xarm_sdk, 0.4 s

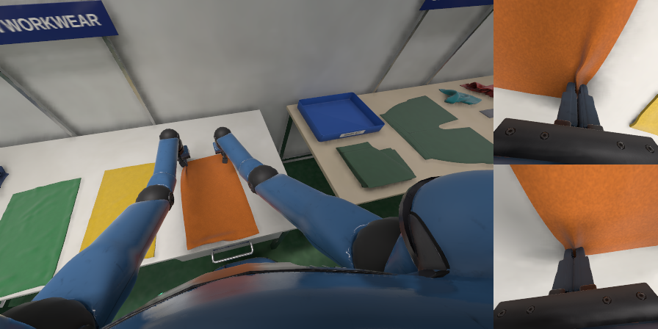R 724 -16 839, 34 4 -94, -12 99 0, 5. L 695 199 836, 10 1 -100, -12 99 0, 6. Base. Head -12 55. Camera 99 -15 1597, 56 -12 -82, -21 -98 0
right.set_servo_cartesian([724.3, -16.5, 839.4, -179.8, 20.2, -172.9])
right.set_gripper_position(42)
left.set_servo_cartesian([694.8, 199.4, 836.4, -180.0, 5.5, -173.4])
left.set_gripper_position(53)
base.move(0.0, 0.0, 0.0)
head.move(-12.1, 55.0)

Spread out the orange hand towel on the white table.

right.set_servo_cartesian([724.3, -16.8, 836.0, -179.8, 20.0, -172.9])
right.set_gripper_position(60)
left.set_servo_cartesian([695.2, 196.0, 834.0, -180.0, 5.3, -173.3])
left.set_gripper_position(57)
base.move(0.0, 0.1, 0.0)
